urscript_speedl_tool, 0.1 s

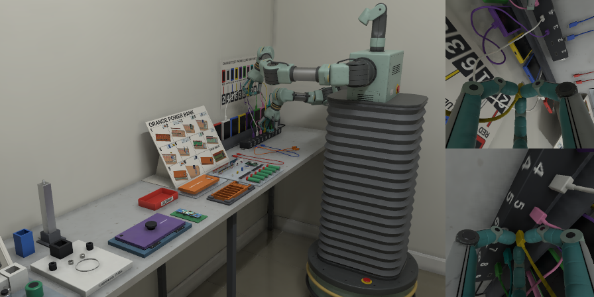R 244 632 2441, -34 91 23, -77 -41 49, 17, tips 0 -16 132, 15 7 133, -15 7 133. L 136 398 2319, -36 90 23, 77 43 -48, 7, tips 0 10 132, 12 -5 133, -11 -5 133. Base. Camera 679, 0 29 96, 100 0 0

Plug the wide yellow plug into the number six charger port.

speedl(in_tool([0.000, 0.000, 0.000, 0.00, 0.00, 0.00]), a=5) # right
rq_move(218) # right
set_thumb([0.000, 0.000, 0.000]) # right
set_index([0.000, 0.000, 0.000]) # right
set_middle([0.000, 0.000, 0.000]) # right
speedl(in_tool([0.000, 0.000, 0.000, 0.00, 0.00, 0.00]), a=5) # left
rq_move(240) # left
set_thumb([0.000, 0.000, 0.000]) # left
set_index([0.000, 0.000, 0.000]) # left
set_middle([0.000, 0.000, 0.000]) # left
set_base([0.000, 0.000, 0.00])
